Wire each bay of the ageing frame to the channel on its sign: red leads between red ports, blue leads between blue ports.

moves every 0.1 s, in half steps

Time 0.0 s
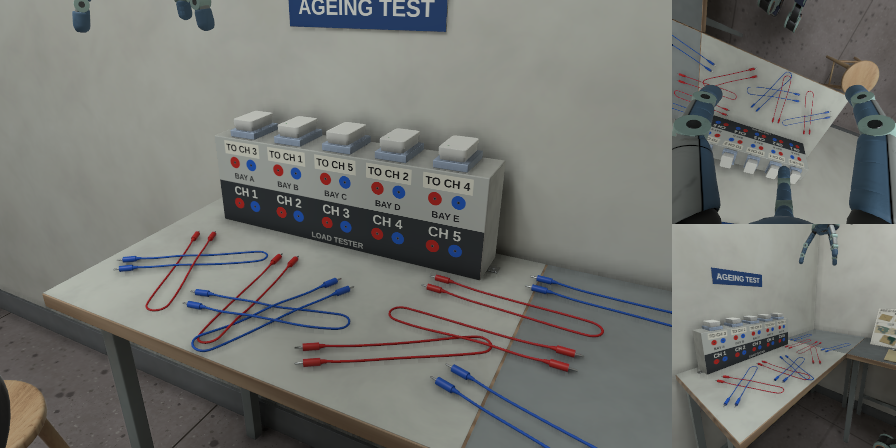C526 R451514420501600500420500560142t500418647i571541647m429541647e438476337

hold
B503503500
B512509500
B523517500
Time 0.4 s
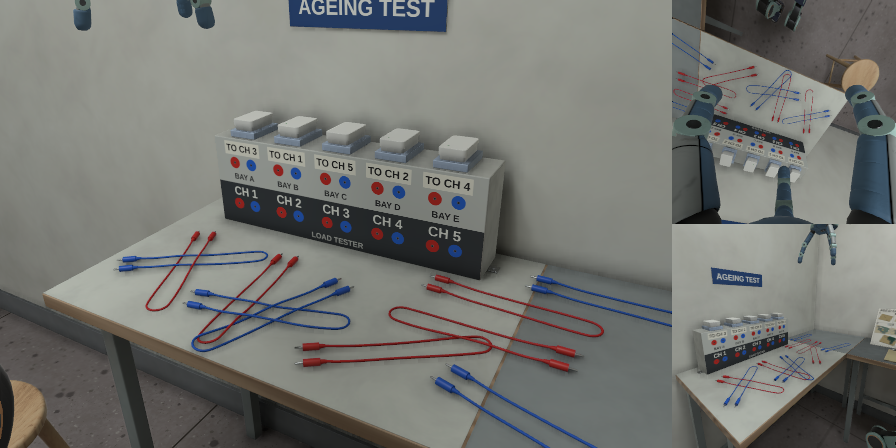C526 R450513423501600501420500560142t500418647i571541647m429541647e438476340

B533524500
B539529500
B539529500
B534526500
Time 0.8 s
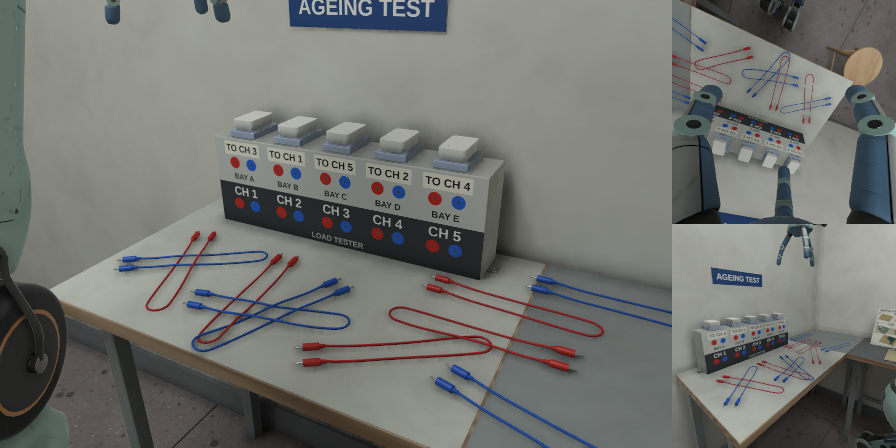C526 R451514442501600500420500560142t500418647i571541647m429541647e438476359

B526519500
B516511500
hold
hold
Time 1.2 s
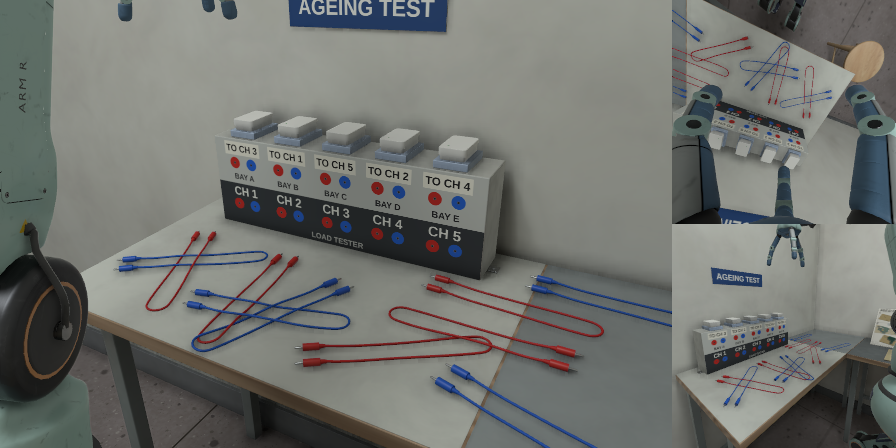C526 R451514452500600500420501560142t500418647i571541647m429541647e439476369

hold
hold
hold
hold
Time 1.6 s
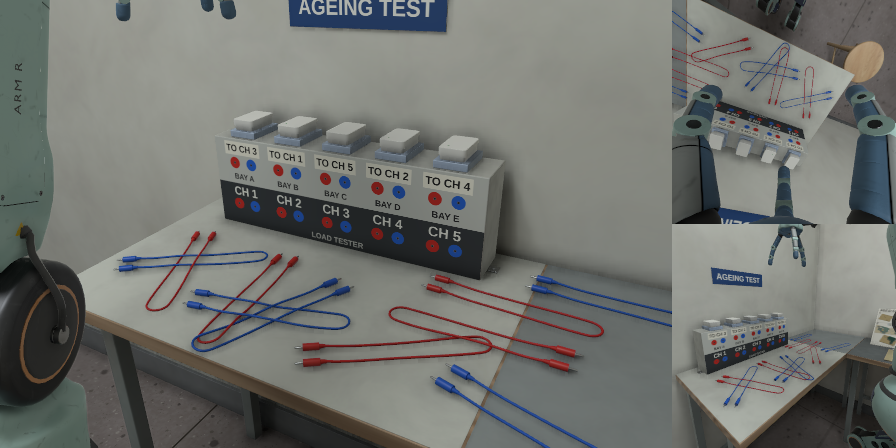C526 R451514451501600500420500560142t500418647i571541647m429541647e439476369

hold
hold
hold
hold
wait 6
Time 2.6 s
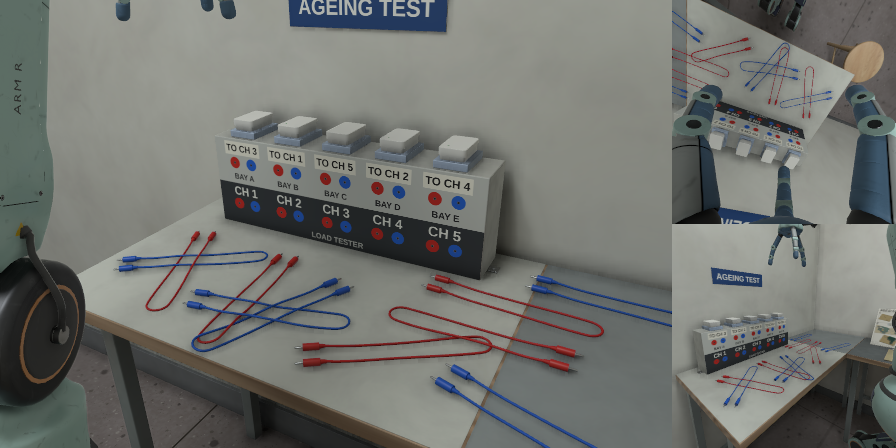C526 R451514451501600500420500560142t500418647i571541647m429541647e439476369

R490524515507506514500t500503500i497498500m503498500
R479550532515512528500t500512500i490494500m510494500
R469572547521520541500i490494500m510494500
R462586559522526549500t500510499i491495499m509495499
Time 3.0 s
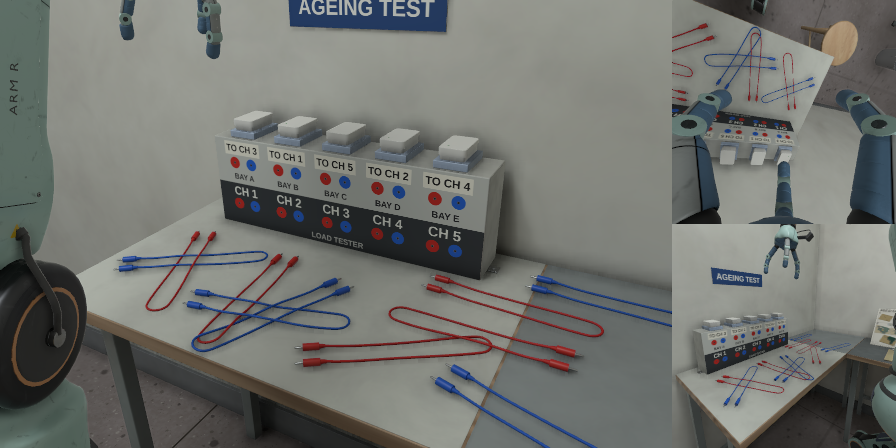C526 R445525459479597512430476567124t500429647i561535647m439535647e439476367

R456594565519534552500t500507499i491495499m509495499
R454598568516542552500t500506500i490495500m510495500
R451600569513548550500t500505500i489494500m511494500
R452600567509550546500t500506500i489494500m511494500
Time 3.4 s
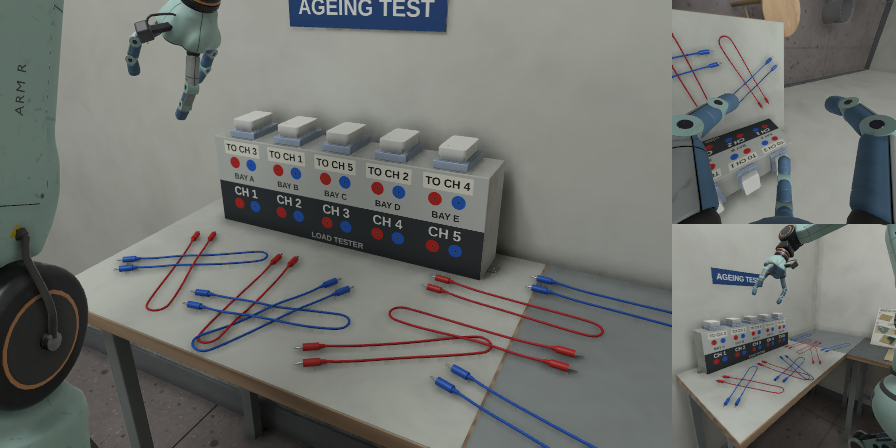C526 R435544473454583531462450578105t500436647i551530647m449530647e441477370

R452600567504554542500t500507500i490494500m510494500
R452600567499556538500t500508500i490494499m510494499
R450604567498558534500t500509500i490494495m510494495
R451602566493556528500t500509500i490494491m510494491
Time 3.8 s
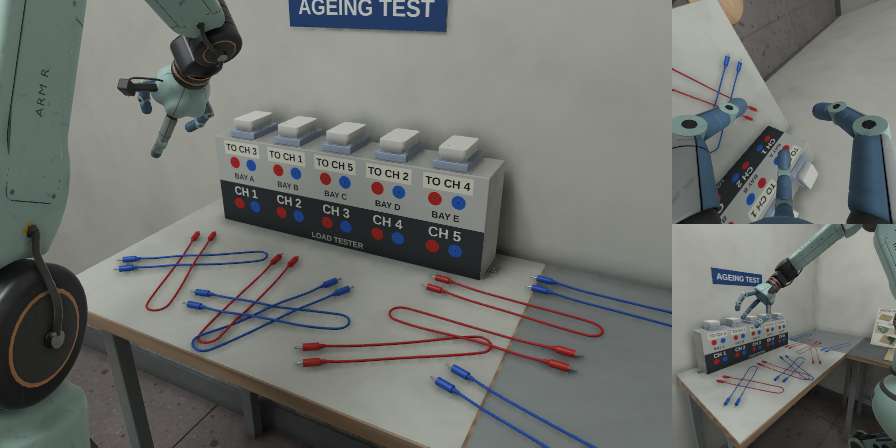C526 R424568490450568554517447583075t500447646i536521644m464521644e442481380

R454602565489558522500t500509500i488493487m512493487
R452604567488560518500t500512496i490494491m510494491
R452606567483560512500t500512492i490494495m510494495
R455604564481560507500t500512489i491495498m509495498
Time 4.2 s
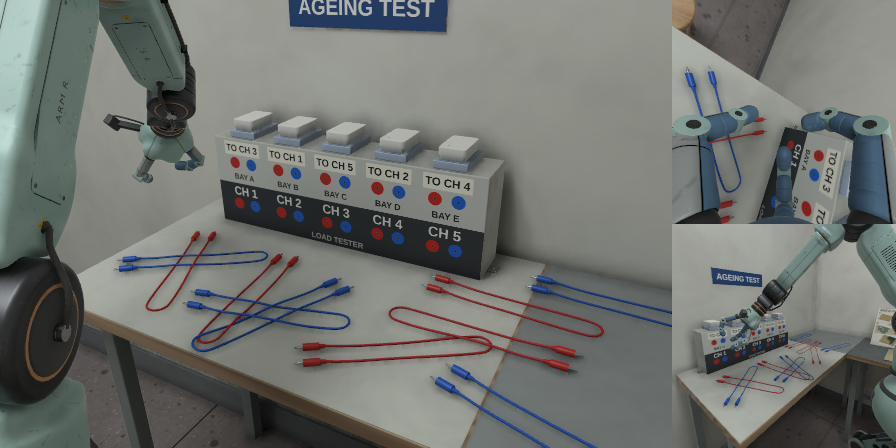C526 R415591505468570564558461572046t500462641i524514633m476514633e438489396

R458606564481562505500t500512490i495497499m505497499
R464602559483562502500t500510494i496498500m504498500
R476590548487560500500t500507497
R485580540490556500500t500505499
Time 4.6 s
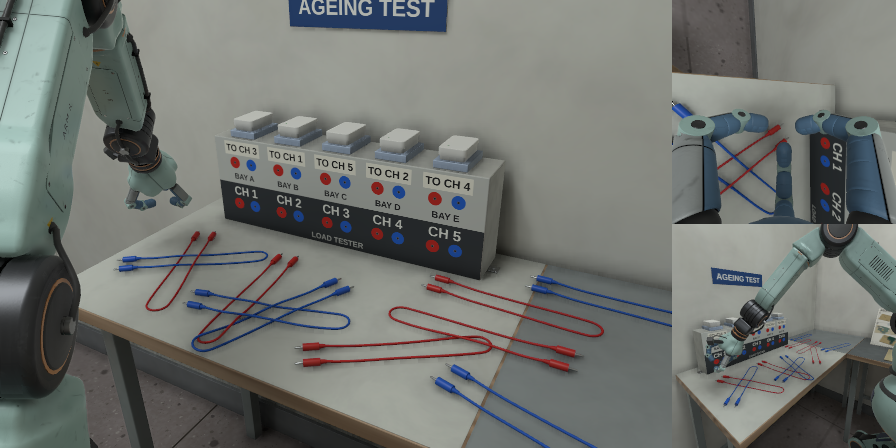C526 R410610515493577564582468547031t500473633i519511633m481511633e427502413

R501562527496540499500t500505500
R510550513497524500500t500505500
R511528506498512499500t500504499i497498498m503498498
Rt500500499i499499500m501499500
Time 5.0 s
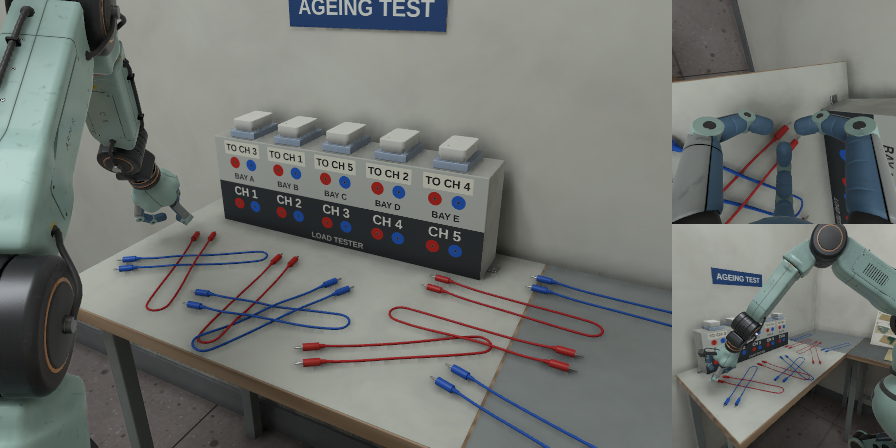C526 R411621518507579561590469530026t500478633i518511633m482511633e423511419

Rt500501500i501500500
Ri501501501m499501501
hold
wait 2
R513516500t500502499i498498498m503498498
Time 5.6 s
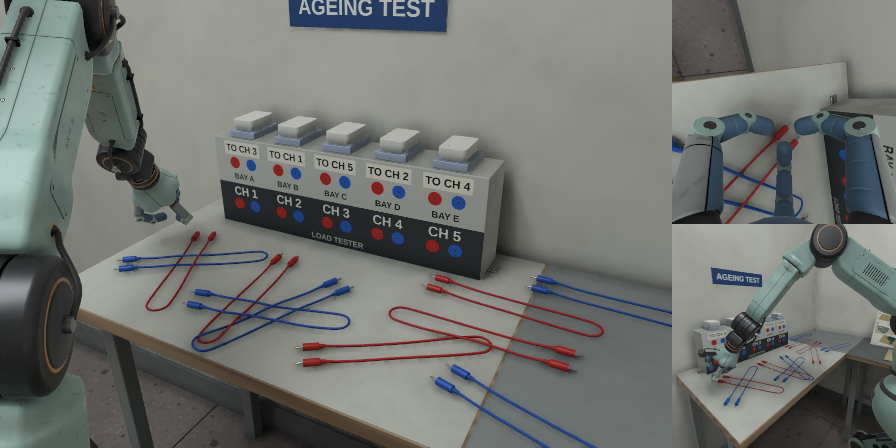C526 R411621518507579561590469530025t500479633i518511633m482511633e423511420

R524534502t500506497i492495495m508495495
R530540501t500503499i496498498m503498498
R530538501t500506497i492496496m507496496
R531540500500498500500t500498502i503502503m497502503
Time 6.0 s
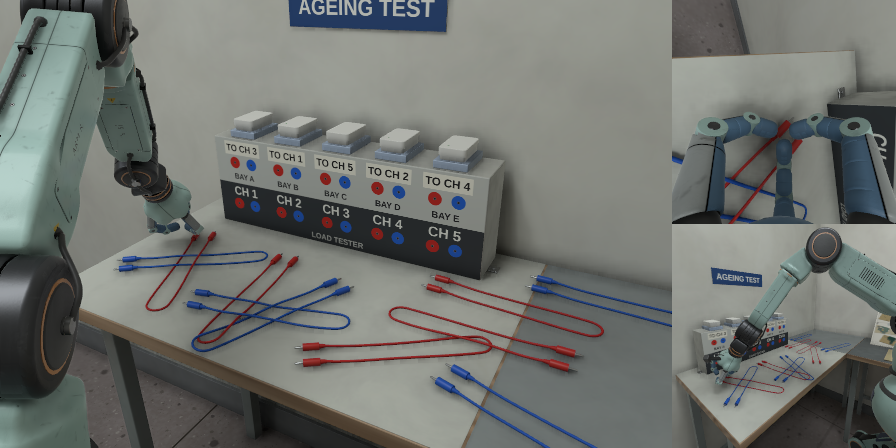C526 R417629519507579561590469530014t500484631i512508630m488507630e425515423

R528538500
R516534500
R504528501
R500520500
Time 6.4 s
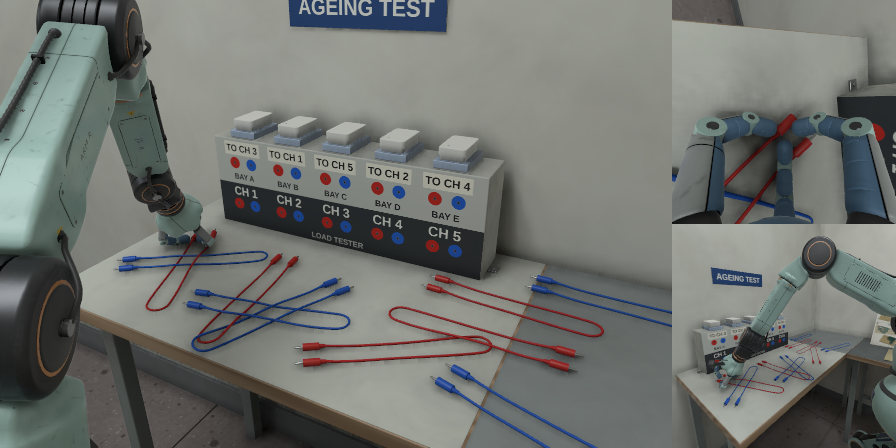C526 R421635519506579561590469530019t500482632i515509632m486509632e427519425

Rm498500501
Rm497499501
Rt500497502m496498501
Rm495498502
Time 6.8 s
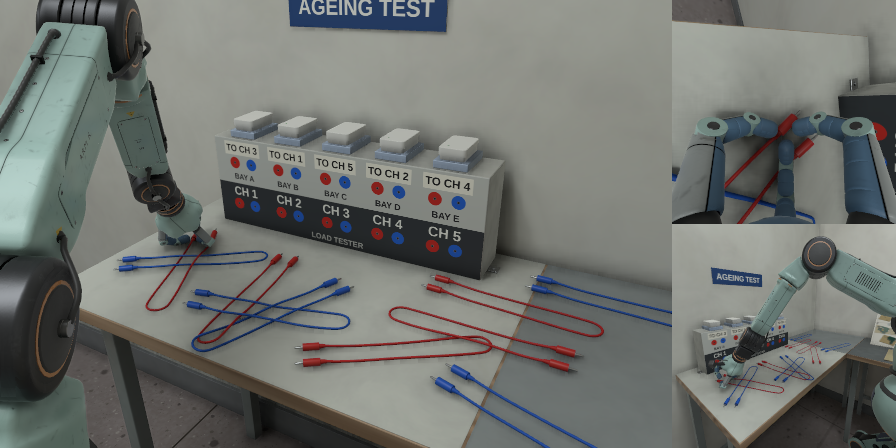C526 R421635518506579561591470530018t500484631i516510633m487511632e427519425

Rt500496503m495497502
R500518503m494497502
Rt500496503
Rt500495503m493497502
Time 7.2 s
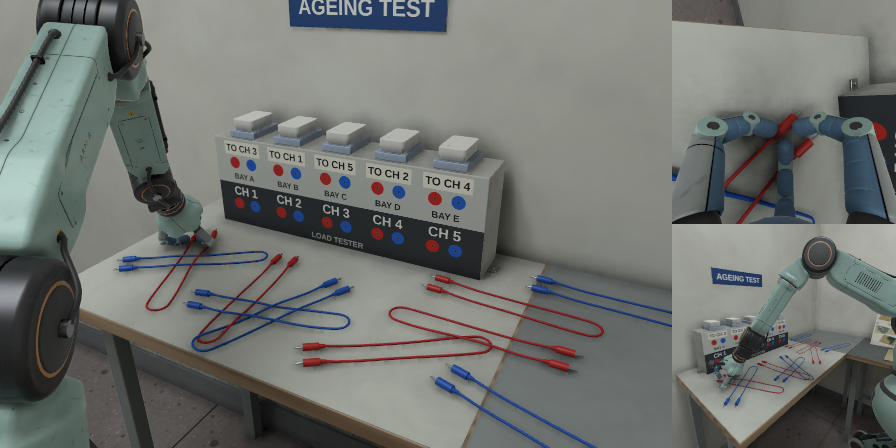C526 R421635518506579561591470530019t500483632i516510633m486510632e428519425

R500516503m493497503
R500512503
Rt500495503m492497503
hold
